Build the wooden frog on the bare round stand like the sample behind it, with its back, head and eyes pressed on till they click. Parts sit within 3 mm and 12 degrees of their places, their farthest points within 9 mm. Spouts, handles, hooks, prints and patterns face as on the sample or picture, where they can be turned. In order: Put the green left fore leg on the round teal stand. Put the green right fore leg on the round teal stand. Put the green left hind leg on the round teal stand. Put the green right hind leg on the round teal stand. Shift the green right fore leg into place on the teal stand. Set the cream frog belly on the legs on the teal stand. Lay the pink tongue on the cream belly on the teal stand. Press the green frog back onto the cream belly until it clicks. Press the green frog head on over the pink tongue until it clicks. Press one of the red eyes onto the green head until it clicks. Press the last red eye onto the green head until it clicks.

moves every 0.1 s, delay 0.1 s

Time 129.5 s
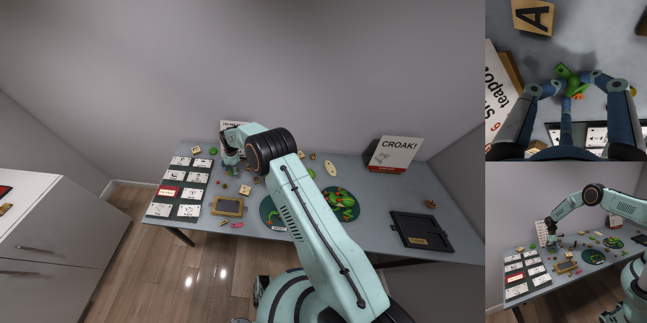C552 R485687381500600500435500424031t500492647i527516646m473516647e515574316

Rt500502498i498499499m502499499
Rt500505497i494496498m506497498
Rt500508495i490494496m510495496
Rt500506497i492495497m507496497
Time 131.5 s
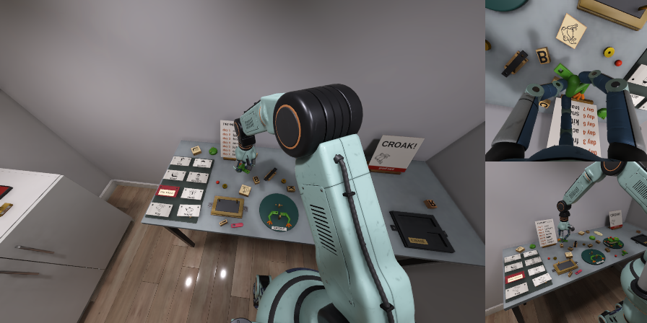C552 R504660365500600500409500542027t500495646i526515646m475515646e526541303

R526500478499538500500
R526500478499538500500
R525499478500538500500
R526500478500538500500
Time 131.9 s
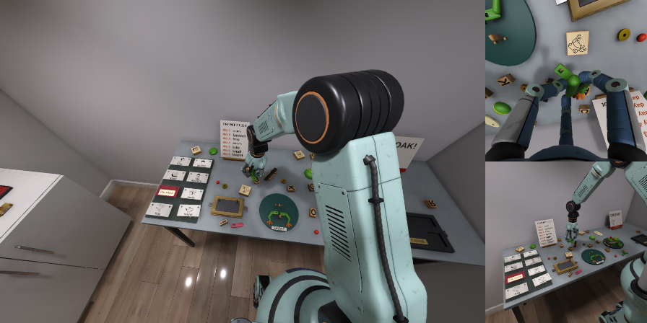C552 R515660355500600500447500585027t500495646i526515646m475515646e532534299

R526500478500537500500
R526500479500537500500
R525500479500538500500
R525500478499538500500
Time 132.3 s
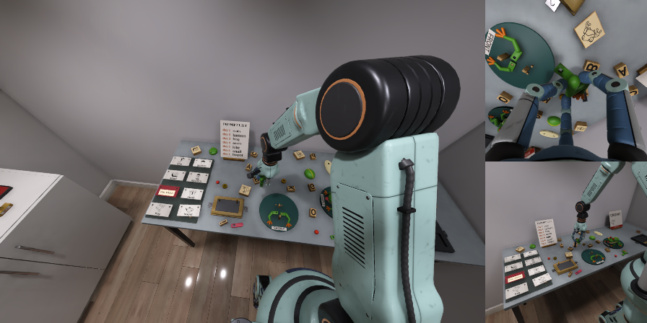C552 R527660346500600501502499600027t500495646i526515646m475515646e538528294

R525500478499537500500
R526500478500537500500
R526501478500538500500
R525502479500538500500
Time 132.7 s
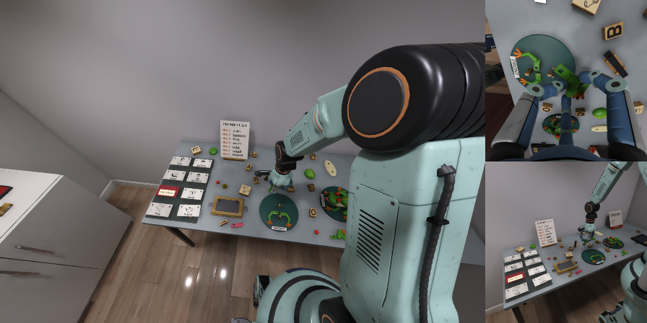C552 R538660336500600501556499583027t500495646i526515646m475515646e544524290

R524505480500537500500t501507497i488494496m510495497
R524509480500537499500
R520515483499534499500
R515520487499530500500
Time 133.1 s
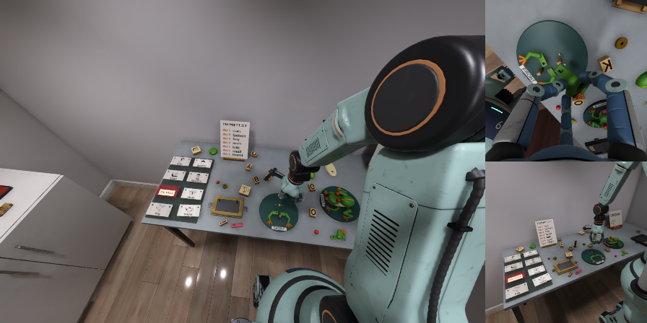C552 R548663327501600501592499540027t500495646i526515646m475515646e549522287

R509525492500522500500
R505526496500514500500
R502521499500506500500
R500514500
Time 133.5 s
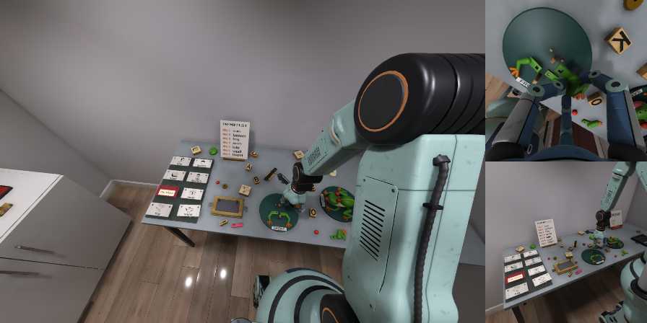C552 R552673323500600500599500511027t500495646i526515646m475515646e551527294

R500506500
R500502500
hold
hold
R500504500501501500500
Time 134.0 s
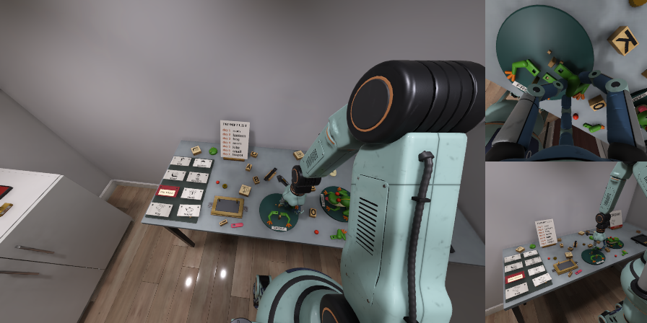C552 R552676324501600500599499511027t500495646i526515646m475515646e551530298

R500509499
R500511499
R500511500
R500509500
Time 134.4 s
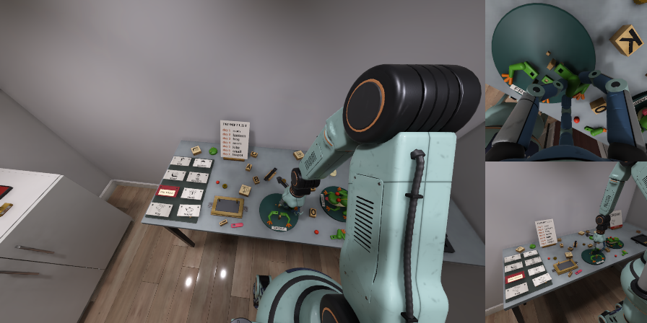C552 R552679323501600501599499510027t500495646i526515646m475515646e551533300

R500508500t501506497
R500506500
R500504500
R500504500
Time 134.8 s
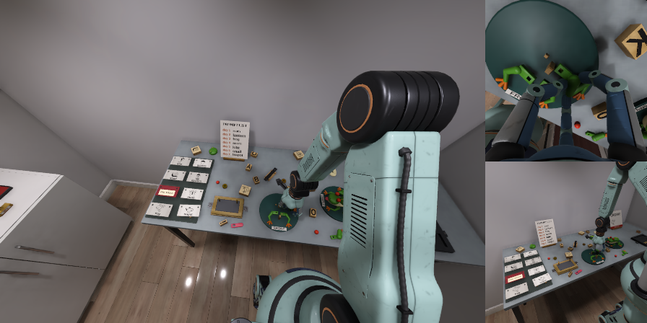C552 R552683323501600501599499510027t500495646i526515646m475515646e551535303

hold
R500501500
hold
hold
Rt501503498i494497498m505497498
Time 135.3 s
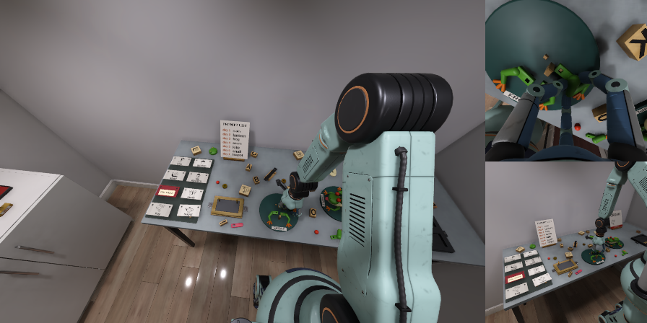C552 R552684323501600501599499510027t500495646i526515646m475515646e551536303

R500499500t500501500i499500500m501500500
R500498500t500498500i502501500m498501500
R500497500t500496500i503502500m497502500
R500494500t500483500i509505500m491505500
R500489500t500474500i515508500m486508500
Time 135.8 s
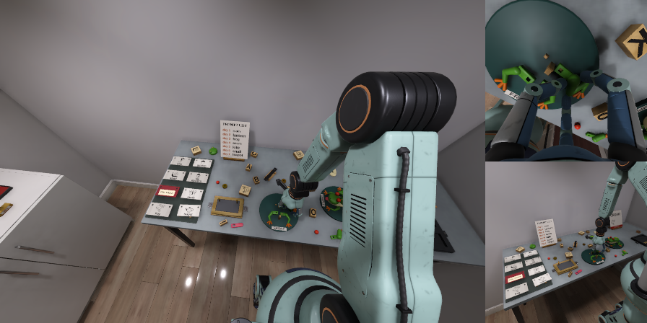C552 R552683323501600501599499510034t500491646i529517646m472516646e551536303

R500482500t500478500i509505500m491505500
R500479500t500486500i502501500m498501500
R500486500i495497500m504497500
Rt500497500i493496500m506496500
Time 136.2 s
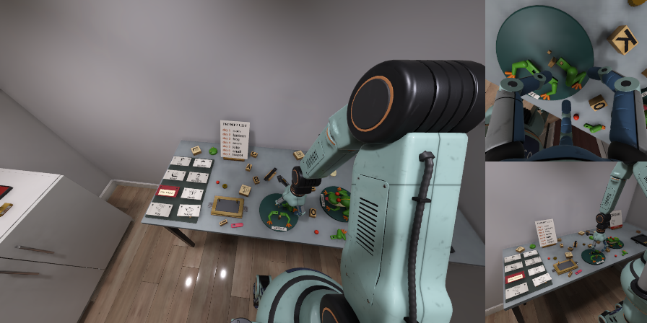C552 R552675324501600501599499510066t500465647i539522646m463522646e551530298

Ri494496500
Ri496498500
R500499499t500504500i496498500m504498500
R500492499i496498500m504498500
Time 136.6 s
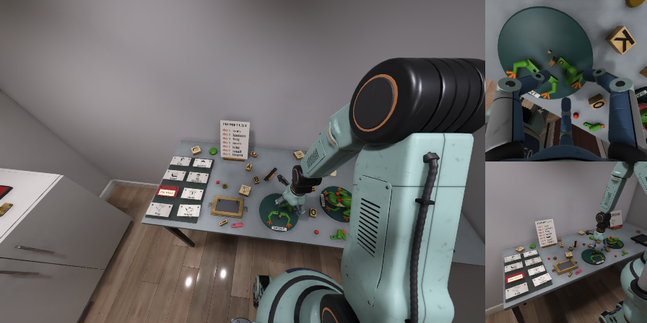C552 R552675323501600501599499510058t500464647i532519647m468518646e551529296

R502483499500501500500t500504499i495497499m505497499
R511472495500503500500t500512496i485491495m515491495
R523465488500504500500t500500501i499499500m500500501
R538472480499506500500t500497501
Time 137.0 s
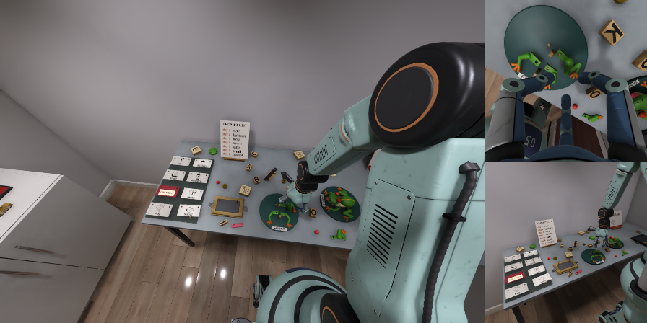C552 R555665322501600501600499508036t500473645i522513644m478513644e553524290

R550486474499507500500m493504502
R557494471499508500500i503502501
R559499469499508499500
R558502469499508499500
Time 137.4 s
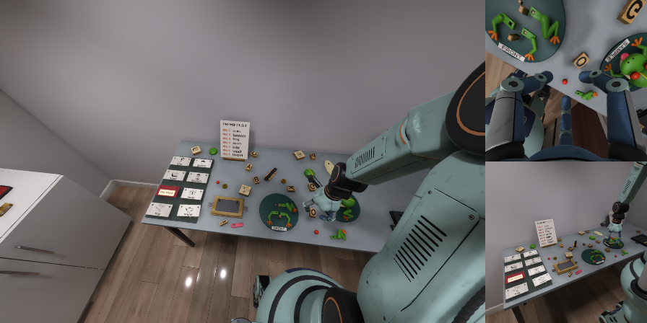C552 R577659310500600501600500497048t500468646i528516646m472516647e563517278

R555506471500507499500
R549517475500507499500
R538527480499506499500
R523532489499504499500
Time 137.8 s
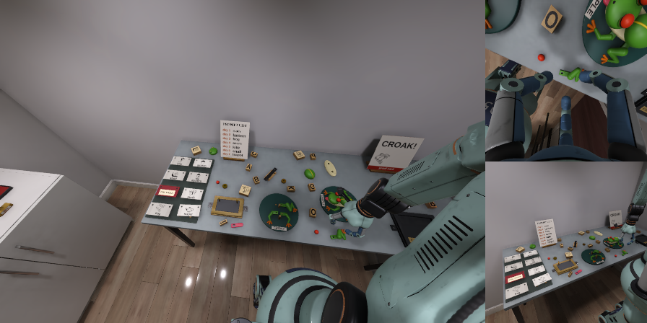C552 R599664298500600501599500486049t500468646i528516646m472516646e577519275

R510531495
R503524498500501499500
R500515499
R500508499
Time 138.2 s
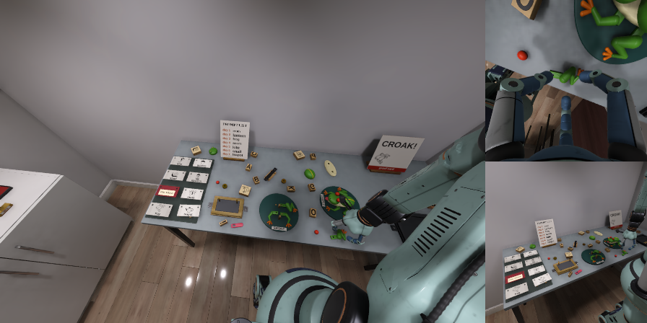C552 R603676296500600500598500483049t500468646i528516646m472516646e588527282

hold
R500500500
hold
Rt500510500i506504500m494503500
Rt500513501
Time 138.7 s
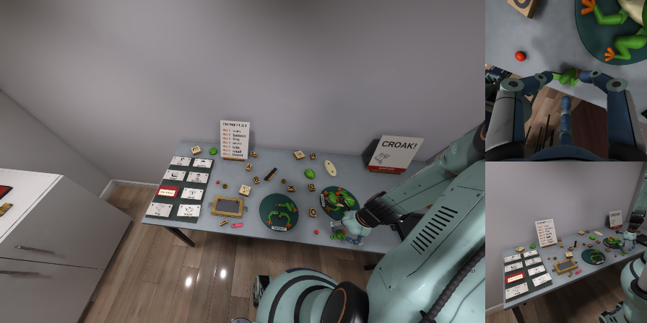C552 R603677296501600500598499483049t500468646i528516646m471517646e589529284

Rt500512500i505503500
Rt500507500
hold
hold
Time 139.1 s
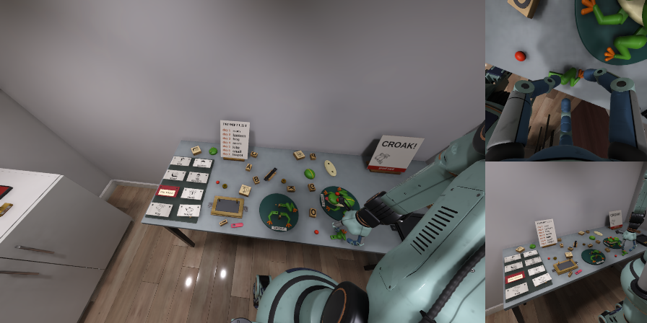C552 R603677296501600500598499483048t500482647i534520647m466519647e589529284

hold
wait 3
R499508501
R499516501
R499519501
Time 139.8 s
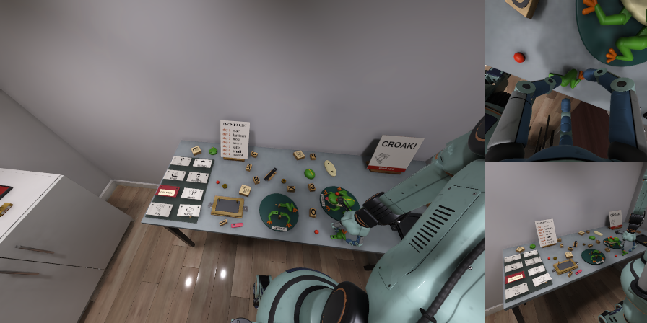C552 R603679296501600500598500483048t500483647i534520647m466519647e590530285

R500518500500500501500
R500513499
R501508499
R500504500501500499500
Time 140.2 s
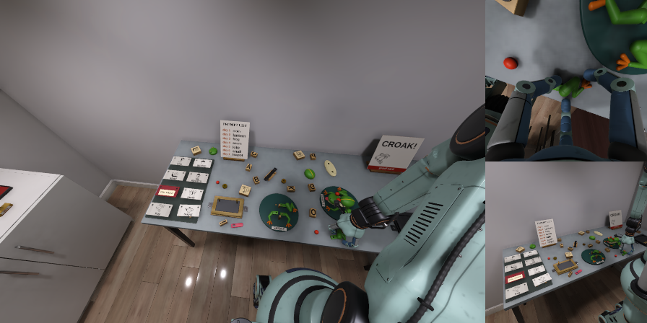C552 R603686296499600499598500483048t500483647i534520647m466519647e593537290

hold
hold
hold
R500500500500500500500t500505500i496497500m504498500
hold
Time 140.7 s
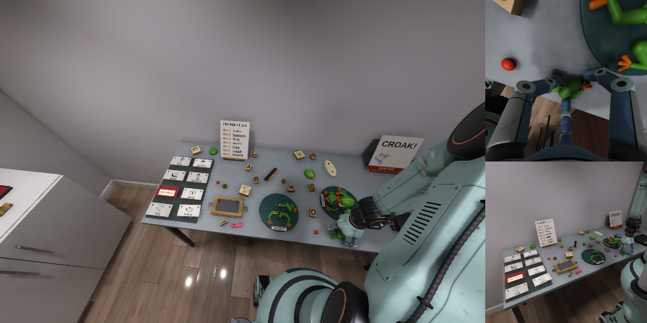C552 R603687296500600499598500483048t500483647i534520647m466519647e594538291

Rt500505500i496497500m504498500
Rt500505500i496498500m504498500
R501500500499500500500t500505500i496498500m504498500
Rt500506500i496498500m504498500
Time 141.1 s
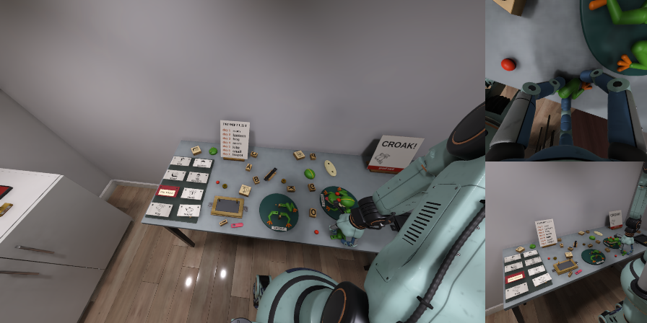C552 R603687296500600499598500483035t500490647i529516647m471517647e594538291

R500500500t500505500i496498500m504498500
Rt500501500i496498500m500499500
Rt500502499i499499500m502499500
Rt500505497i495497498m506496498
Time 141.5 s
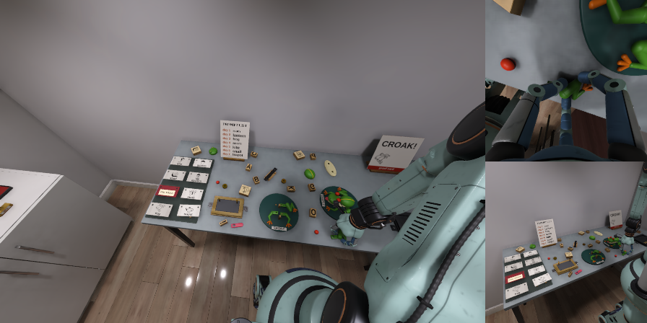C552 R603687296500600499598499483030t500494647i526515647m472516647e594538291

Rt500509495i491495496m511494496
Rt500510494i489494495m513493495
Rt500509495i490494496
Rt500508496
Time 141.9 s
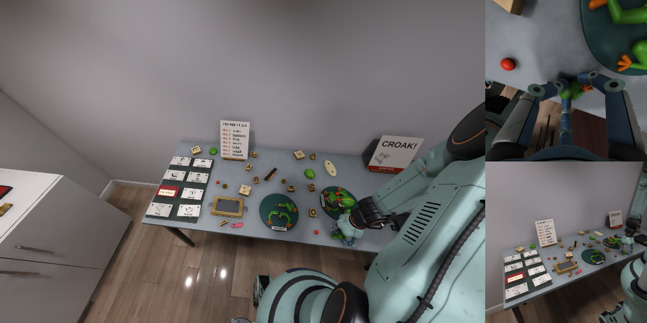C552 R603687296500600499598499483027t500496646i524514646m473516646e594538291

Rm511493496
hold
Rm512492495
hold
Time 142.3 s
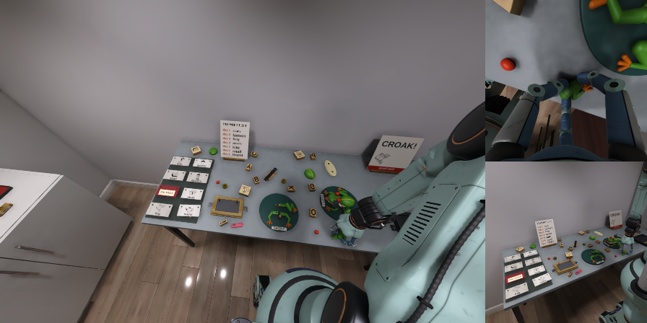C552 R603687296500600499598499483027t500496646i524514646m473516646e594538291

hold
R500493501
R500486501
R499475502499495500500
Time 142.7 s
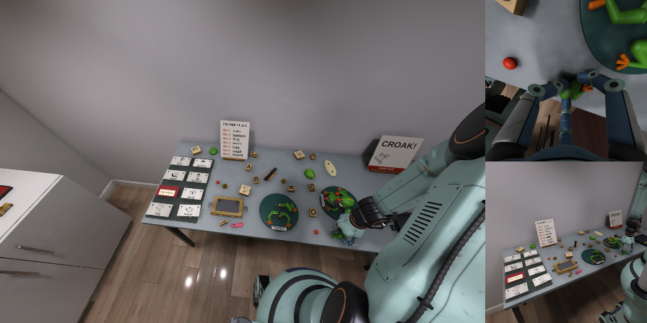C552 R603685296500600499598500483026t500495646i525514646m473515646e593537291

R498464501498489500500
R494457501498480500500
R489460504499470500500
R481469509499464501500
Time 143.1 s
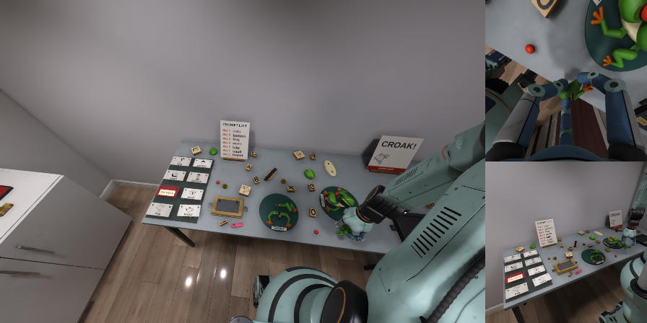C552 R601670297501600498600500505026t500495646i524514646m473515646e585525282

R475476512499462501500
R470484513500462501500
R467492514500463501500
R465497515499463501500
